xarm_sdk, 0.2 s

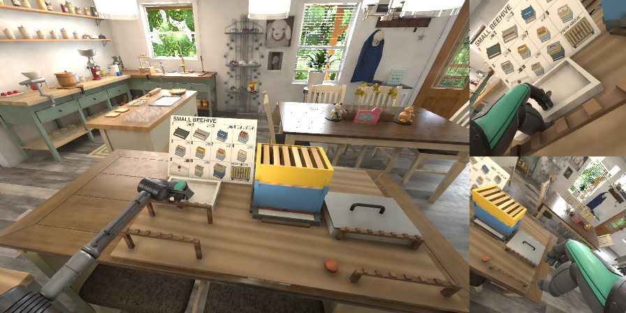R 366 -405 1350, 0 0 -100, 100 -1 0, 34, tips 15 22 124, 21 72 125, 4 72 125, -13 72 122, -27 74 109. L 587 305 951, 13 0 -99, -99 -2 -13, 27, tips 15 -26 124, 24 -68 125, 6 -68 125, -9 -40 66, -21 -39 59. Base. Head 9 32. Camera 91 14 1502, 83 14 -53, 16 -99 0
right.set_servo_cartesian([366.1, -405.2, 1350.0, -179.9, -0.1, 89.7])
right.set_gripper_position(305)
right.move_thumb(15.0, 22.4, 124.4)
right.move_index(20.8, 71.7, 125.4)
right.move_middle(4.4, 71.8, 125.3)
right.move_ring(-12.7, 72.0, 121.9)
right.move_little(-27.3, 73.9, 109.0)
left.set_servo_cartesian([587.3, 305.4, 951.3, -172.3, 0.0, -89.0])
left.set_gripper_position(239)
left.move_thumb(15.0, -25.8, 124.1)
left.move_index(23.6, -67.6, 125.4)
left.move_middle(6.2, -68.1, 125.4)
left.move_ring(-9.5, -40.0, 65.8)
left.move_little(-21.4, -39.3, 59.5)
base.move(0.0, 0.0, 0.0)
head.move(9.2, 31.9)

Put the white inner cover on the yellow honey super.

right.set_servo_cartesian([366.2, -405.1, 1350.0, -179.9, -0.2, 89.7])
right.set_gripper_position(303)
right.move_thumb(15.2, 22.4, 124.4)
right.move_middle(4.4, 71.4, 125.3)
right.move_ring(-12.7, 71.2, 121.9)
right.move_little(-27.3, 74.0, 109.0)
left.set_servo_cartesian([586.4, 305.2, 944.0, -172.2, 0.0, -89.0])
left.set_gripper_position(237)
left.move_thumb(15.1, -25.7, 124.2)
left.move_middle(6.1, -67.5, 125.4)
left.move_ring(-9.5, -40.0, 65.9)
left.move_little(-21.3, -39.3, 59.6)
base.move(0.2, 0.2, 0.0)
